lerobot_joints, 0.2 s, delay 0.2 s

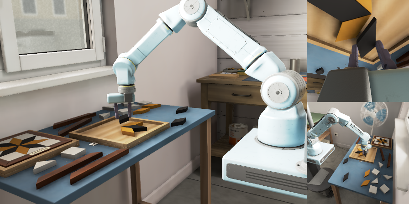R joints 3 44 22 92 -35 55 -122, 613 106 835, 1 1 -100, 71 70 1, 38. Torso joints 441. Camera -136 1040 1146, 54 -81 -22, -84 -55 -4
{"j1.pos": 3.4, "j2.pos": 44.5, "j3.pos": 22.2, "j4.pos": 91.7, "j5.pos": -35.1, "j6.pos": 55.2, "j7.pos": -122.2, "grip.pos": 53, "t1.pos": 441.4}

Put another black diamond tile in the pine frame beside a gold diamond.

{"j1.pos": 3.3, "j2.pos": 45.7, "j3.pos": 21.9, "j4.pos": 91.7, "j5.pos": -35.4, "j6.pos": 54.4, "j7.pos": -122.2, "grip.pos": 47, "t1.pos": 441.4}
